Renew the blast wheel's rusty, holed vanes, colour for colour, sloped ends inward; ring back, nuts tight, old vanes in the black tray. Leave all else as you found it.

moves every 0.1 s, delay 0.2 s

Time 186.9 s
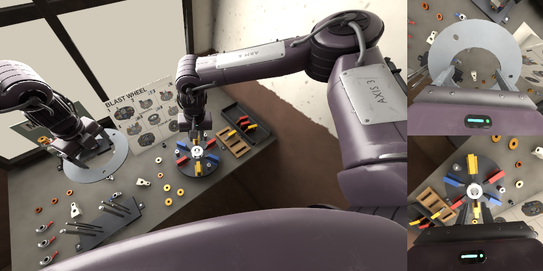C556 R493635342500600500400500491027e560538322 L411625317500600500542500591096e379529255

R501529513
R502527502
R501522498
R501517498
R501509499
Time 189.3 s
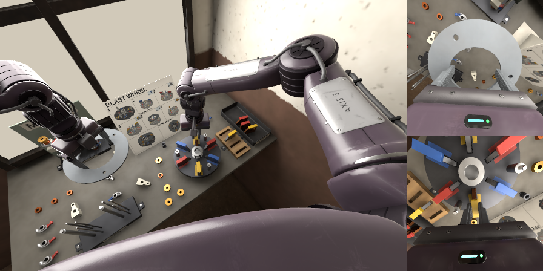C556 R492652352500600500400500491013e552547323 L411625317500600500542500591096e379529255

R503451499
R515453500500490500500
R535465504500475500500
R550480507500463500500e535477492
R559492508499457500500e537482490
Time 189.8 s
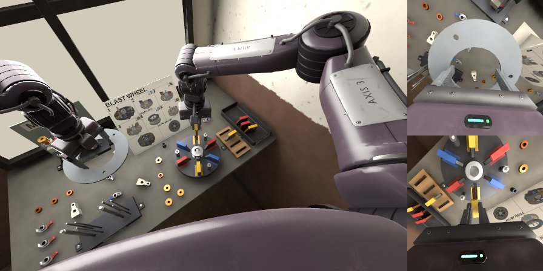C556 R494633353500600500401500485013e558537322 L411625316500600500542500591096e379529255

R562498508499455500500e537487488
R562500508500454500500e535489486
R560499508500454500500e531489485
R559498507500454500500e529495486
R558499507500455500500e531504486
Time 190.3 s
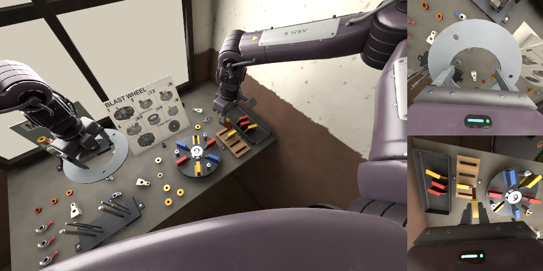C556 R528628358500600500449500414013e583526313 L411625316500600500542500591096e378529255

R559500508500456500500e529509487
R552508506500461500500e522513491
R535524504500473500500e513521498
R519539502501484499500e505531505
R507544500e498534509
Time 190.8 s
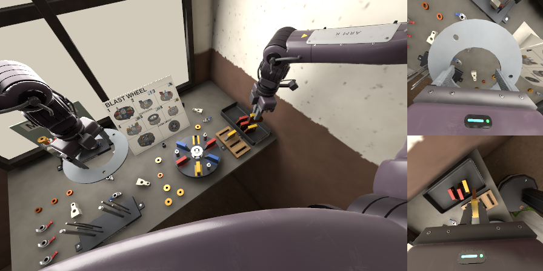C556 R557632362499600500525500403013e597532306 L411625317500600500542500591096e378529255

R502543499e493529510
R500537498500500500500
R500529498
R500521498
R500513498
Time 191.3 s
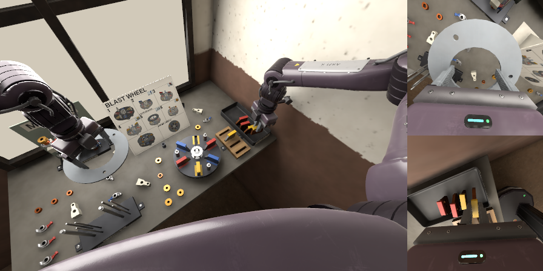C556 R561655363500600499534499406013e596546310 L411625317500600500542500591096e378529255

R500505499
hold
hold
hold
hold
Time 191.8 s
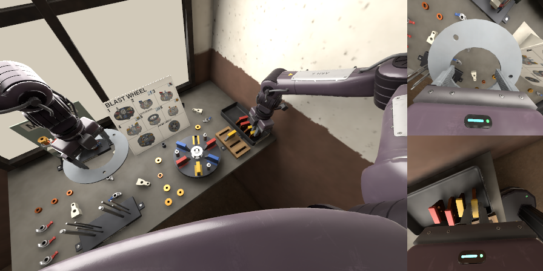C556 R561660363500600500534500406013e595548311 L411625317500600500542500591096e378529255

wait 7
R501500498500500500514
hold
hold
hold
hold
hold
R500491499
R500475499
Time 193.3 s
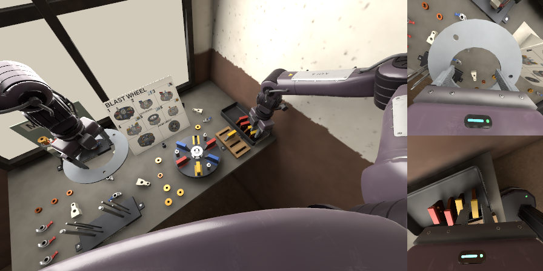C556 R561660363500600500534500406027e595548311 L411625317500600500542500591097e378529255

R497467499501509500500
R492470498500526500500
R488480497500539500500
R485491498500544500500
R485498498500546500500
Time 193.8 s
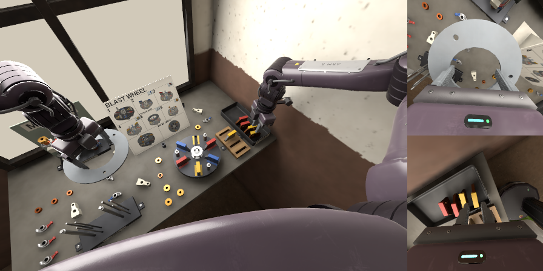C556 R558648363500600500508500400027e598544309 L411625317500600500542500591097e378529255

R485500498500547500500e490505507
R486500498500548500500
R485499497500548500500
R485499497500548500500
R485499497501547500500
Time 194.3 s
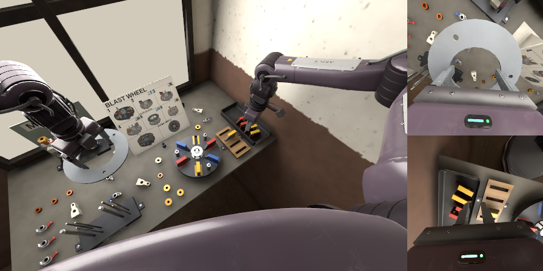C556 R550647362500600500427500431027e595548311 L411625317500600500542500591097e378529255

R486499497501547500500
R485499497500547500500
R485499498500548500500e488504506
R486500498500548500500e486499508
R485501498500547500500e486502507
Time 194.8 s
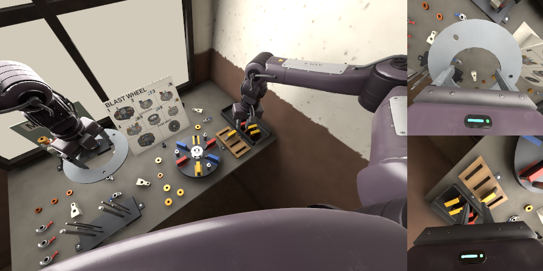C556 R541647361500600500401500515027e591552313 L411625317500600500542500591097e378529255

R486505497500546500500e488508505
R489512497500537500500
R495521498500520500500
R499526499
R501523499
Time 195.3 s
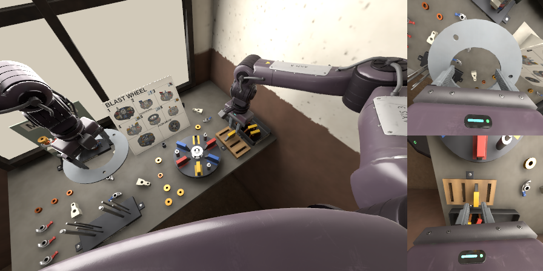C556 R534649361500600500438500578027e587555315 L411625317500600500542500591097e379529255

R501514499501500500500
R501505498
hold
R501499499
hold
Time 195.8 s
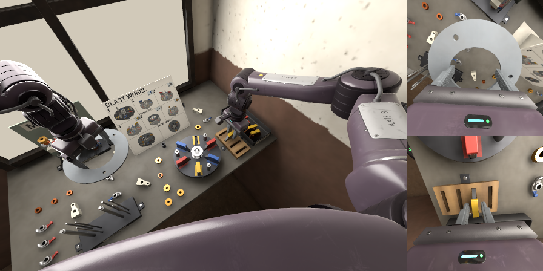C556 R533660361500600500442500582027e585560316 L411625317500600500542500591097e378529255

hold
R501499499500500501473
hold
R501499498500500500500
hold
hold
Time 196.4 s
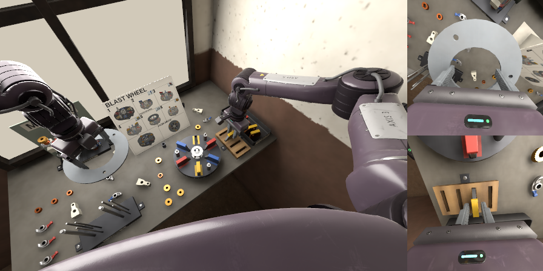C556 R533660361500600500442500582015e585560316 L411625317500600500542500591097e378529255

hold
R501496499
R501485499
R501470499
R500454499e502470501
R498445498500498500500e498455502 Le502498503
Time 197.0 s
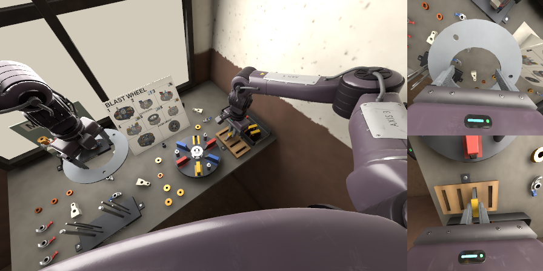C556 R533655361500600500442500582013e586557315 L411625316500600500542500591097e378529255

R491443496500493500500e489448502
R479452494500484500500e481458503
R460472491500470500500e467477509
R445491488500460500500e455489513
R439498487500456500500
